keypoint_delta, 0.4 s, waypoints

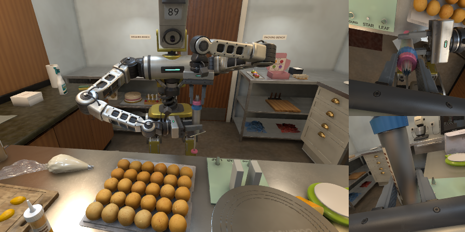R 100 371 681, 99 0 16, 16 0 -99, 33. L 90 262 680, 0 100 0, -99 0 15, 33. Base. Camera 560, 0 44 90, 100 0 0

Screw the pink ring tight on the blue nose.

R500500500505499468494499533 L500500500537501505463501495 B500500500
